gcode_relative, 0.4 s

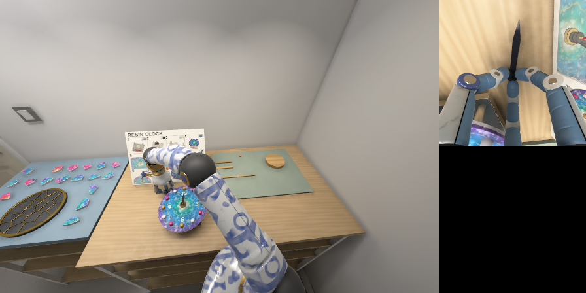R 509 380 24, 0 0 -100, 73 -68 0, 11, tips 0 -14 147, 11 7 146, -11 7 147. Base. Camera 25 143 704, 77 -8 -64, -10 -99 0

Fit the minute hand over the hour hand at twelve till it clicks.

G91 G1 X0.1 Y0.0 Z1.6 A0.0 B0.0 C0.0 S0.0
M100 (index) 1.3 0.3 0.5
